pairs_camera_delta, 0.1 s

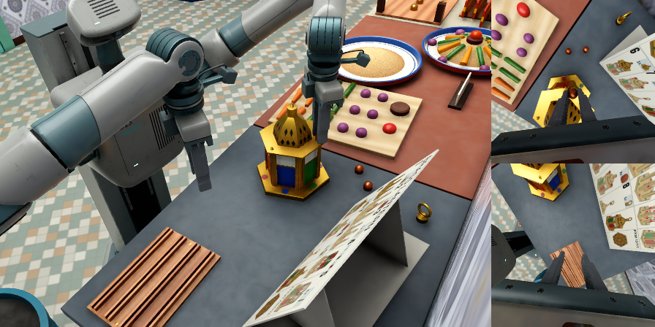R -88 24 810, 8 74 67, 35 61 -71, 42. L 182 -71 1017, 7 74 67, 20 65 -73, 22. Base. Camera 794, -8 -74 -67

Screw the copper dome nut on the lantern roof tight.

R: position x=+0 y=+0 z=+0 | L: position x=+1 y=+1 z=+0 rotation rx=+2.8 ry=+26.4 rz=+23.7 grip=-9 | base forward=+0 left=+0 turn_left=+0.0
